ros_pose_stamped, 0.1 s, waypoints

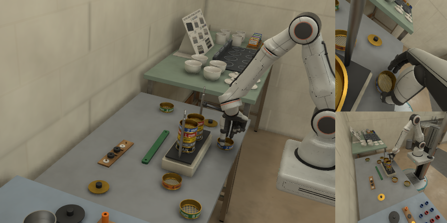R 451 -164 786, -1 0 -100, -9 -100 0, 77, tips 21 17 177, 34 115 178, 9 116 178, -14 57 94, -31 56 85. Base. Camera 223 1408 1688, 29 -84 -45, -93 -37 9
pose: {position: {x: 0.4511, y: -0.1637, z: 0.7856}, orientation: {x: 0.999, y: -0.043, z: -0.004, w: 0.001}}
gripper: {position: 0.0772}
thumb: {thumb_x: 0.0211, thumb_y: 0.0167, thumb_z: 0.1767}
index: {index_x: 0.0341, index_y: 0.1148, index_z: 0.1780}
middle: {middle_x: 0.0090, middle_y: 0.1156, middle_z: 0.1778}
ring: {ring_x: -0.0143, ring_y: 0.0572, ring_z: 0.0937}
little: {little_x: -0.0306, little_y: 0.0555, little_z: 0.0846}
base: {forward: 0.0000, left: 0.0000, turn_left: 0.000}

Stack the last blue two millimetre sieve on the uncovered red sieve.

pose: {position: {x: 0.4507, y: -0.1633, z: 0.7688}, orientation: {x: 0.999, y: -0.043, z: -0.003, w: 0.002}}
gripper: {position: 0.0615}
thumb: {thumb_x: 0.0215, thumb_y: 0.0203, thumb_z: 0.1767}
index: {index_x: 0.0336, index_y: 0.1126, index_z: 0.1780}
middle: {middle_x: 0.0090, middle_y: 0.1138, middle_z: 0.1778}
ring: {ring_x: -0.0144, ring_y: 0.0572, ring_z: 0.0937}
little: {little_x: -0.0302, little_y: 0.0561, little_z: 0.0843}
base: {forward: 0.0001, left: 0.0004, turn_left: 0.001}
